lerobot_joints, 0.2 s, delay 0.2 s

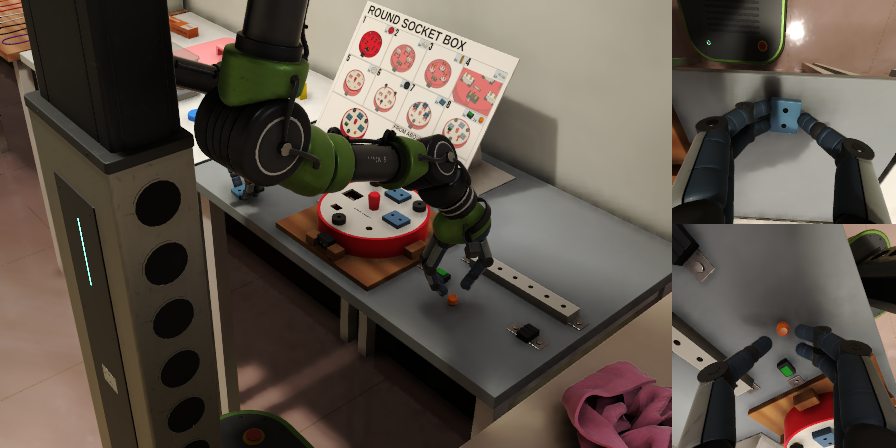R joints -4 -25 95 -31 -40 -128, 319 -238 42, -2 2 -100, -87 48 3, 25, tips 0 -22 146, 12 20 146, -12 20 146. L joints -10 -26 91 -40 -75 -68, 245 258 20, 0 -2 -100, 4 100 -2, 28, tips 0 24 145, 12 -22 147, -12 -22 147. Torso joints 816. Base. Camera -493 -922 836, 53 65 -55, 77 -63 1
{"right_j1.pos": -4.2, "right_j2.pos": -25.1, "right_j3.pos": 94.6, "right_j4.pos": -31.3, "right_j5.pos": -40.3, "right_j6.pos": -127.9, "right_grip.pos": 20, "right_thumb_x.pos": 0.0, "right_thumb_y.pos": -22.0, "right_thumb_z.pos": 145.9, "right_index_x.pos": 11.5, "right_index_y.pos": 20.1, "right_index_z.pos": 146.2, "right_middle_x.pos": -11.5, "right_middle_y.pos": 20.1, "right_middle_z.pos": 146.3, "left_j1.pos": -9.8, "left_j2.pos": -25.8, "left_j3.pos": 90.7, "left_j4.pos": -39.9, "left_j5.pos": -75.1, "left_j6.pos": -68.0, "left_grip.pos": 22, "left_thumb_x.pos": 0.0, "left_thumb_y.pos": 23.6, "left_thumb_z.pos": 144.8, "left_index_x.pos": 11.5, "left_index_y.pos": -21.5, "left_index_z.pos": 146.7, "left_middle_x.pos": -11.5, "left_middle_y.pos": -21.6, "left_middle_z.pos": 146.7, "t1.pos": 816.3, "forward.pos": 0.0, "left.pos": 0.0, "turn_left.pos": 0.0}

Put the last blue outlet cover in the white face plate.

{"right_j1.pos": -4.2, "right_j2.pos": -25.0, "right_j3.pos": 94.6, "right_j4.pos": -31.4, "right_j5.pos": -40.3, "right_j6.pos": -127.9, "right_grip.pos": 20, "right_thumb_x.pos": 0.0, "right_thumb_y.pos": -21.7, "right_thumb_z.pos": 145.9, "right_index_x.pos": 11.5, "right_index_y.pos": 20.1, "right_index_z.pos": 146.2, "right_middle_x.pos": -11.5, "right_middle_y.pos": 20.6, "right_middle_z.pos": 146.4, "left_j1.pos": -11.2, "left_j2.pos": -26.8, "left_j3.pos": 93.3, "left_j4.pos": -40.2, "left_j5.pos": -74.9, "left_j6.pos": -71.0, "left_grip.pos": 11, "left_thumb_x.pos": 0.0, "left_thumb_y.pos": 12.9, "left_thumb_z.pos": 141.9, "left_index_x.pos": 11.5, "left_index_y.pos": -12.4, "left_index_z.pos": 144.3, "left_middle_x.pos": -11.5, "left_middle_y.pos": -12.5, "left_middle_z.pos": 144.4, "t1.pos": 816.3, "forward.pos": 0.0, "left.pos": 0.0, "turn_left.pos": 0.0}
